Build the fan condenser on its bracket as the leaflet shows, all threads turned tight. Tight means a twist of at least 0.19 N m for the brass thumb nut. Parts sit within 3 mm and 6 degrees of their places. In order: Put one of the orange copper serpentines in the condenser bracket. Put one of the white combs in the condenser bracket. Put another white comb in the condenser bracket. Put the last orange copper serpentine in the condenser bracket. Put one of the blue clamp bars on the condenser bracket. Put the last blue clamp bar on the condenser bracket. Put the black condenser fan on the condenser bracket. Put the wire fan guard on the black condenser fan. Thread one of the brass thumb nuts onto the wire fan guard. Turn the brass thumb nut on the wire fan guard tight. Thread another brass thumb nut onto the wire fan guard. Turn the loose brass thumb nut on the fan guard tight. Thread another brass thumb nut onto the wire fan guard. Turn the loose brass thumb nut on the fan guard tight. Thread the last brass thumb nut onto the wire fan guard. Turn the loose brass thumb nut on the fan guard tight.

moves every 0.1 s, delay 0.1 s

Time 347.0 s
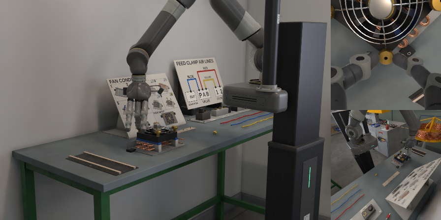C511 R475592655500600500483500401018t500478675i530607670m500520678r470613666e542451658

R500500500501551500500
R500500501501551500500i500498501
R500501501500550500500
R500501501500550500500
R500500501500551500500e501504478
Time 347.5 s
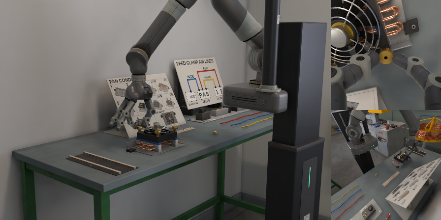C511 R475592655500600500412500452018t500478675i530604672m500520678r470613667e543451647

R501501500500551500500
R501501500500551500500
R501501500500551500500
R500501500500550500500
R500500500500550500500e500509476
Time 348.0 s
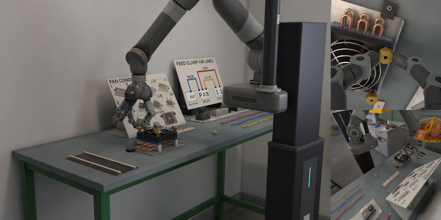C511 R475592655500600500412500548018t500478675i530604671m500520678r470613667e543454636

R501501500500551500500
R500501500501551500500
R500500500500550500500
R500501500500550500500
R500501500500551500500
